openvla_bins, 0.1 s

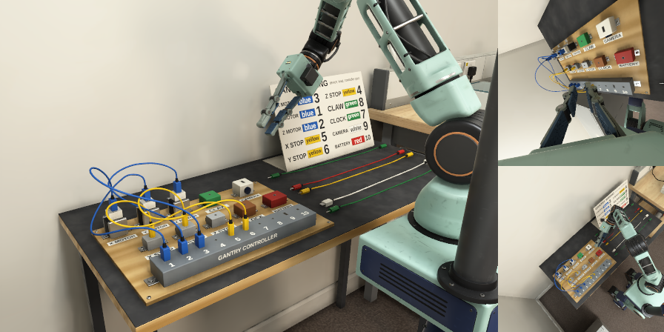R 48 -102 1041, -52 82 -23, 66 56 51, 21. Base. Camera 514, -1 -93 -37

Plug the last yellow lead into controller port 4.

138 135 139 112 151 124 39 128 128 128
